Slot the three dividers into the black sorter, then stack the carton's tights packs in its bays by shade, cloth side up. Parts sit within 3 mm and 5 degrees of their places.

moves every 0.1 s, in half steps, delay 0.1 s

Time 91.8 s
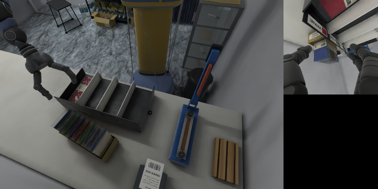C557 R395634343551572453579482559114t500431677i515567678m485568678e315534480

R506516426474472489500
R505524427473472490500
R509530430473472490500e523526428
R510534431473472490500e528528419
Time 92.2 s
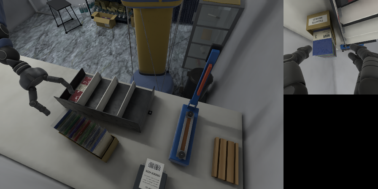C557 R396638327566559454563490577114t500431677i515567678m485568678e319538466

R509534440477476491500
R509530450480480493500
R507522466485486494500
R505510479490492497500
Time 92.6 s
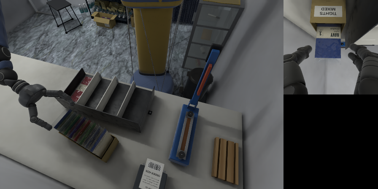C557 R398645316576549458550498587114t500431677i515567678m485568678e324544452

hold
R503498500498500499500
hold
hold
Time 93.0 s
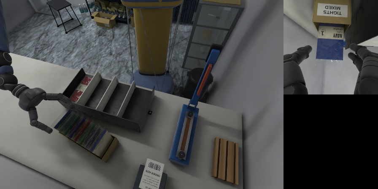C557 R398645315577548458548500588114t500431677i515567678m485568678e324545451

R508500499
R512502497
R520506492
R525510489
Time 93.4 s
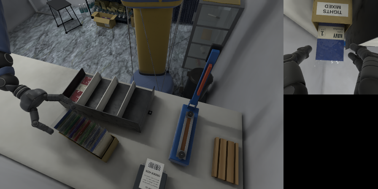C557 R400646313577548457548500587114t500431677i515567678m485568678e325546450

R529514487
R528514488
R523510492
R515506496
